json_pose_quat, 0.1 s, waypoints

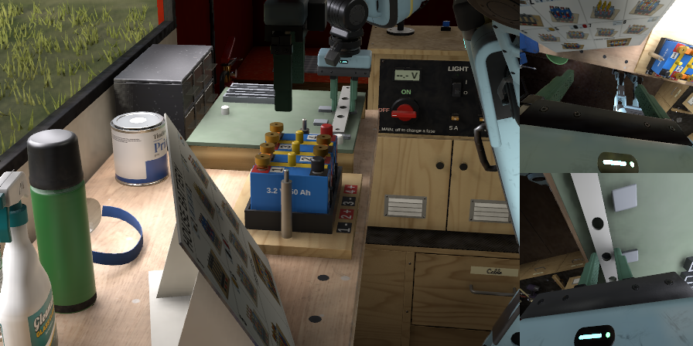R 361 -399 81, 1 -5 -100, 100 -1 1, 28. L 375 339 345, 0 0 -100, 0 -100 0, 110. Base. Camera 228 1389 669, 16 -91 -39, -99 -17 -2
{"right": {"position": [0.361, -0.399, 0.081], "rotation": [0.021, 0.709, 0.705, -0.015], "gripper": 0.028}, "left": {"position": [0.375, 0.339, 0.345], "rotation": [0.000, 1.000, 0.000, -0.001], "gripper": 0.110}, "base": [0.000, 0.000, 0.000]}

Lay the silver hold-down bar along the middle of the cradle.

{"right": {"position": [0.362, -0.394, 0.114], "rotation": [0.020, 0.711, 0.703, -0.014], "gripper": 0.000}, "left": {"rotation": [0.000, 1.000, 0.000, 0.000]}}
